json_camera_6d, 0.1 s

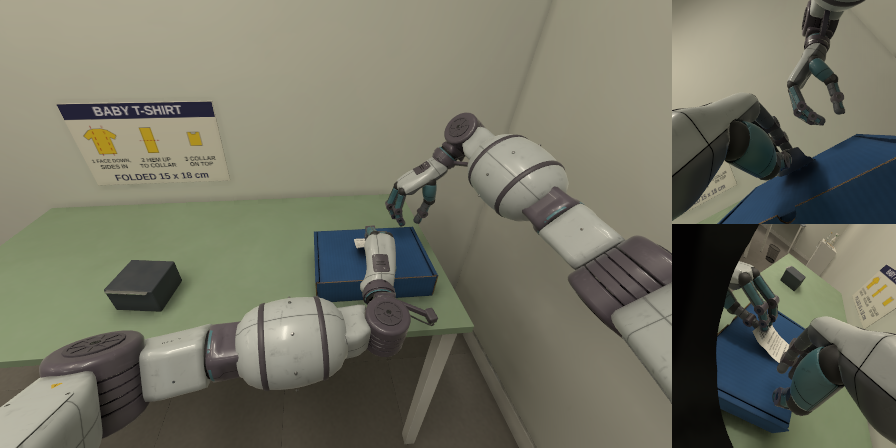R 204 -17 809, 0 82 57, -100 4 -6, 25, tips 21 35 153, 30 81 155, 5 81 154. L 102 63 750, -2 -3 100, 4 100 3, 0, tips 22 -55 151, 30 -71 154, 6 -72 153. Base. Head -5 35. Camera 1382, 0 -82 -57
{"right": {"position": [0.204, -0.017, 0.809], "rotation": [0.076, 0.567, -0.820, -0.997, 0.042, -0.063], "gripper": 0.025, "thumb": [0.021, 0.035, 0.153], "index": [0.030, 0.081, 0.155], "middle": [0.005, 0.081, 0.154]}, "left": {"position": [0.102, 0.063, 0.750], "rotation": [0.999, -0.038, 0.019, 0.038, 0.999, 0.032], "gripper": 0.000, "thumb": [0.022, -0.055, 0.151], "index": [0.030, -0.071, 0.154], "middle": [0.006, -0.072, 0.153]}, "base": [0.000, 0.000, 0.000], "head": [-0.088, 0.609]}

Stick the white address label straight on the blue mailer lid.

{"right": {"position": [0.204, -0.017, 0.809], "rotation": [0.076, 0.567, -0.820, -0.997, 0.042, -0.063], "gripper": 0.025, "thumb": [0.021, 0.035, 0.153], "index": [0.030, 0.080, 0.155], "middle": [0.005, 0.081, 0.154]}, "left": {"position": [0.102, 0.073, 0.752], "rotation": [0.999, -0.038, 0.020, 0.038, 0.999, 0.007], "gripper": 0.000, "thumb": [0.023, -0.058, 0.150], "index": [0.030, -0.068, 0.152], "middle": [0.006, -0.071, 0.153]}, "base": [0.000, 0.000, 0.000], "head": [-0.088, 0.609]}
